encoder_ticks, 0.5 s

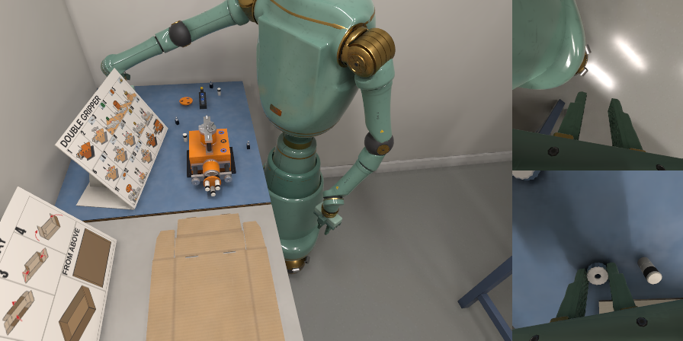R joints 57 45 -53 36 100 -84 -50, 520 -522 820, 6 9 -99, -85 52 -1, 26. L joints -13 19 -34 52 18 -31 37, 74 282 483, 0 0 -100, 2 100 0, 30. Torso joints 374. Base. Camera 833 674 1638, -47 -52 -71, -77 64 3
2693,2564,1439,2463,3180,1089,1476,26,1899,2266,1656,2641,2253,1696,2463,30,374,0,0,2048

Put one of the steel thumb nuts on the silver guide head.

2691,2595,1442,2525,3192,1058,1512,0,1899,2266,1657,2642,2252,1696,2464,30,374,0,0,2048
